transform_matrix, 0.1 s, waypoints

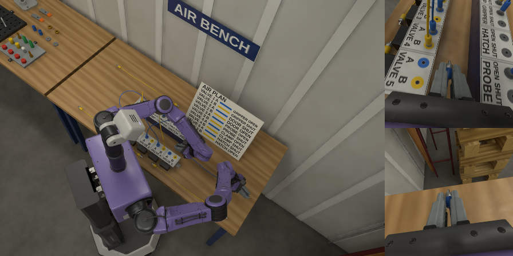R 630 -280 63, 39 -70 -60, -87 -49 1, 13. L 411 128 63, -38 67 -64, 87 50 0, 13. Base. Camera 2 -492 1657, 30 38 -87, 89 -45 11
right matrix: 0.296 -0.872 0.389 0.630 -0.518 -0.489 -0.702 -0.280 0.803 0.007 -0.597 0.063; gripper: 0.013
left matrix: -0.321 0.867 -0.381 0.411 0.556 0.498 0.665 0.128 0.767 0.001 -0.642 0.063; gripper: 0.013
base: 0.000 0.000 0.000

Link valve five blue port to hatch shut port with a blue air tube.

right matrix: 0.345 -0.859 0.379 0.627 -0.564 -0.512 -0.648 -0.283 0.751 0.010 -0.661 0.102; gripper: 0.000
left matrix: -0.346 0.872 -0.347 0.407 0.612 0.490 0.620 0.113 0.711 0.002 -0.703 0.100; gripper: 0.000
base: -0.001 0.000 0.000
